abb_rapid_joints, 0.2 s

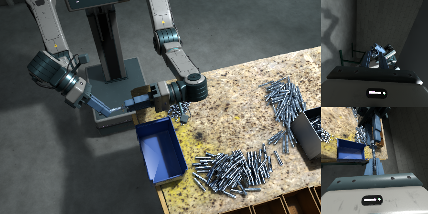R joints 62 -6 81 33 -98 101, 787 -61 1278, 52 61 -59, 77 -4 64, 8. L joints 66 -2 51 85 -90 -149, 789 10 1282, 0 -100 -7, 7 -7 99, 23. Torso joints 800. Camera 1210 -16 1999, -48 14 -87, 27 96 0
T_ROB_R: MoveAbsJ [62.3,-6.0,80.9,32.7,-98.3,100.8], vmax, fine, tool0;
T_ROB_R: g_MoveTo 8.1;
T_ROB_L: MoveAbsJ [66.4,-2.0,50.8,84.8,-90.5,-148.9], vmax, fine, tool0;
T_ROB_L: g_MoveTo 23.2;
Set_torso [800.0];

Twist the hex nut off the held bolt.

T_ROB_R: g_MoveTo 0.0;
T_ROB_L: MoveAbsJ [66.2,-2.0,51.1,84.7,-90.4,-148.7], vmax, fine, tool0;
T_ROB_L: g_MoveTo 0.2;
